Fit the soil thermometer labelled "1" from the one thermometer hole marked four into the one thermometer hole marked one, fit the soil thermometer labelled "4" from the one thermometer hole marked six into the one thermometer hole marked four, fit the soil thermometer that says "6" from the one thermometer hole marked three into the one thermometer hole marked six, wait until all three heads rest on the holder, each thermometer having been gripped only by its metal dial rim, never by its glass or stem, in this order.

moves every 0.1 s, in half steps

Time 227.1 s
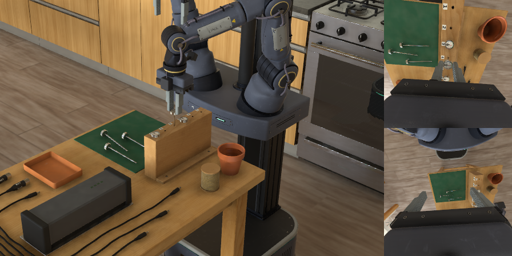C530 R484681746500600500574500433110e482640822 L490729680500600500575500434024e561649705

L501426501
L501428501
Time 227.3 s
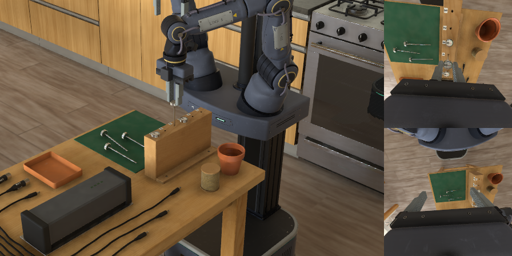C530 R484681746500600500574500433110e482640822 L490722680500600500575500434024e562648706

L501426501
L503426503
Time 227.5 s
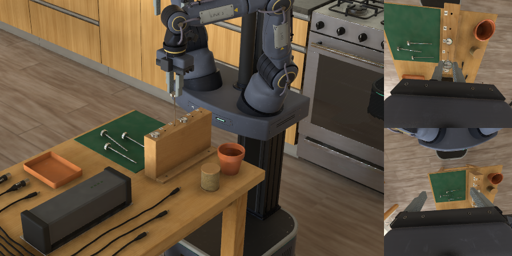C530 R484681746500600500574500433110e482640822 L490714680500600500575500434024e563647707

L509430510
L519438521
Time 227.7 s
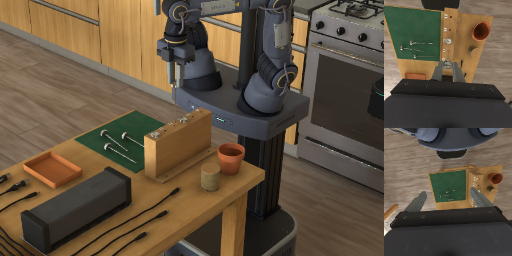C530 R484681746500600500574500433110e482640822 L491707681500600500575500434024e564647709

L537462545
L556482566
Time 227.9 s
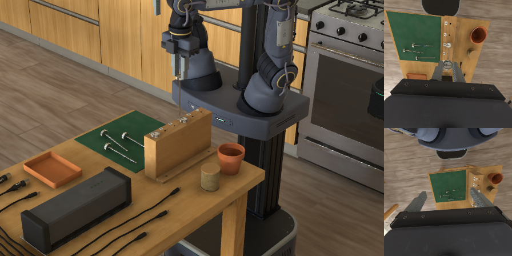C530 R484681746500600500574500433110e482640822 L494704684500600500575500434024e568645711

L566496577
L565498576
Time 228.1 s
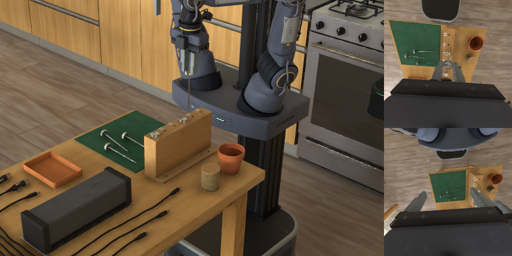C530 R484681746500600500574500433110e482640822 L503704694500600500575500434024e576643715

L557504567
L548512554
